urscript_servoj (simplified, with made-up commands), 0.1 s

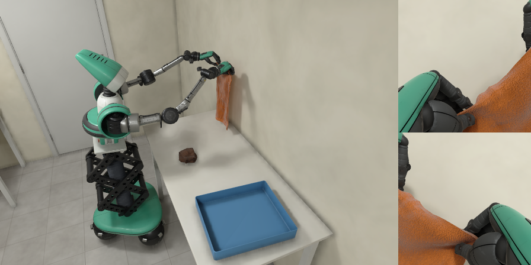R joints 91 9 -31 51 42 -43 -2, 797 -73 464, 66 27 -70, 64 27 72, 0, tips 16 43 124, 22 55 127, 3 49 127, -13 47 122, -27 49 109. L joints 97 18 -50 52 56 -37 6, 797 96 465, 67 -26 -70, -65 26 -72, 1, tips 15 -39 125, 22 -56 127, 2 -54 128, -13 -48 122, -28 -49 109. Torso joints 239. Base. Camera 49 -1519 1123, 28 77 -57, 93 -36 -3
right: servoj([1.5925, 0.1569, -0.5373, 0.8874, 0.7358, -0.7535, -0.0286])
right: rq_move(255)
right: set_thumb([0.016, 0.043, 0.124])
right: set_index([0.022, 0.055, 0.127])
right: set_middle([0.003, 0.049, 0.127])
right: set_ring([-0.013, 0.047, 0.122])
right: set_little([-0.027, 0.049, 0.109])
left: servoj([1.6989, 0.3211, -0.8800, 0.9029, 0.9753, -0.6529, 0.1034])
left: rq_move(252)
left: set_thumb([0.015, -0.039, 0.125])
left: set_index([0.022, -0.056, 0.127])
left: set_middle([0.002, -0.054, 0.128])
left: set_ring([-0.013, -0.048, 0.122])
left: set_little([-0.028, -0.049, 0.109])
set_torso([0.239])
set_base([0.000, 0.000, 0.0000])

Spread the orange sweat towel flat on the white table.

right: servoj([1.5658, 0.1807, -0.5454, 0.9568, 0.7198, -0.7836, 0.0078])
right: rq_move(254)
right: set_thumb([0.022, 0.086, 0.096])
right: set_index([0.018, 0.027, 0.112])
right: set_middle([0.005, 0.035, 0.118])
right: set_ring([-0.013, 0.048, 0.122])
right: set_little([-0.027, 0.050, 0.109])
left: servoj([1.6790, 0.3494, -0.8826, 0.9691, 0.9463, -0.6705, 0.1491])
left: rq_move(255)
left: set_thumb([0.022, -0.084, 0.097])
left: set_index([0.019, -0.025, 0.112])
left: set_middle([0.006, -0.034, 0.117])
left: set_ring([-0.013, -0.047, 0.122])
left: set_little([-0.028, -0.050, 0.109])
set_base([0.000, 0.000, -0.0003])
